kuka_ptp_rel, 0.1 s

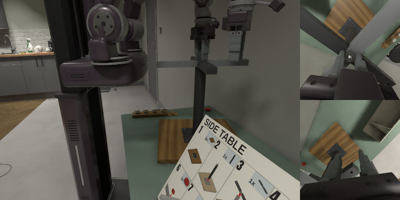R joints -2 13 21 95 0 51 -148, 445 -174 416, -1 0 -100, -50 -87 0, 43. L joints -25 11 21 106 0 42 -125, 381 42 392, 1 -1 -100, -51 86 -1, 29. Torso joints 717. Base. Camera 231 -772 478, -9 94 -32, 100 8 -4

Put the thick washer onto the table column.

L: PTP_REL {A1 0.00, A2 0.03, A3 -0.02, A4 -0.04, A5 0.00, A6 0.11, A7 0.01}
L: GRIP(47.1)
